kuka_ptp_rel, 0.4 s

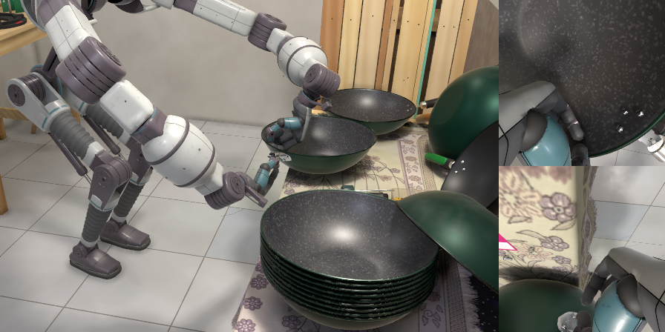R joints 117 42 -132 82 -152 -50 56, 752 -95 623, 26 90 36, -25 42 -87, 2, tips 24 42 133, 27 74 135, 9 55 93. L joints 101 26 -77 77 98 -98 104, 688 -13 647, -69 -60 -40, -7 -50 86, 0, tips 24 -44 133, 27 -73 136, 9 -54 93. Torso joints 263. Base. Camera 1251 -1411 1347, -36 81 -46, 91 42 2

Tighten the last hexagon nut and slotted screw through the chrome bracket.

R: PTP_REL {A1 0.36, A2 0.73, A3 -0.38, A4 1.41, A5 0.06, A6 3.54, A7 -0.94}
R: GRIP(2.6)
R: SET_thumb({thumb_x 0.8, thumb_y 1.4, thumb_z 0.1})
L: GRIP(0.3)
L: SET_index({index_x 0.4, index_y 2.3, index_z -2.4})
